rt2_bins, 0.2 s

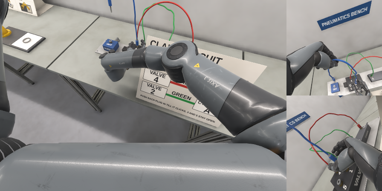R 675 34 121, 100 -1 -4, -1 -100 6, 39, tips 17 19 123, 26 74 125, 6 74 125, -13 40 66. L 730 101 479, -6 -33 -94, -97 24 -3, 0, tips 16 -43 124, 24 -51 125, 6 -46 124, -14 -43 57. Base. Head 0 62. Camera 115 0 558, 47 0 -88, 0 -100 0

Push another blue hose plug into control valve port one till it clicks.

0 128 128 128 128 128 128 152 128 128 128 128 128 128 128 128 128 128 128 128 128 128 128 128 128 128 255 128 128 128 128 128 128 128 128 128 128 128 128 128 128 128 128 128
